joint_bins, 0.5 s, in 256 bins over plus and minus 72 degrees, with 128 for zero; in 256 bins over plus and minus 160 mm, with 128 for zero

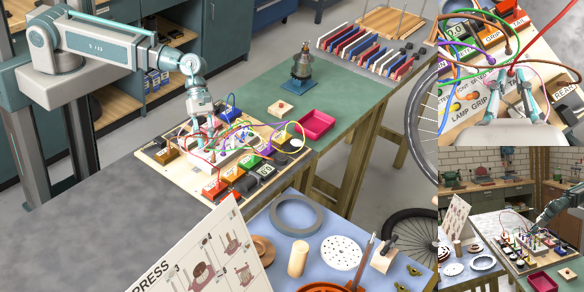R joints -20 88 13 13 -35 -64 59, 634 88 66, 57 -35 -75, -50 -87 2, 18. Torso joints 624. Camera 1369 -743 960, -49 60 -63, 75 66 5

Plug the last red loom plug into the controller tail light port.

127 131 127 127 128 125 127 53 128
